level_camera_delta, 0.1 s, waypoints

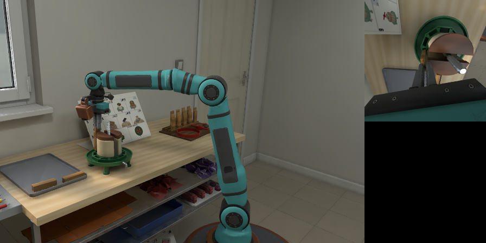R -396 475 1490, -1 100 0, 91 1 -42, 6. Base. Camera 671, 1 28 96, 100 -4 0

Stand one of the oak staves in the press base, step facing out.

R501500501500502500501 B500500500
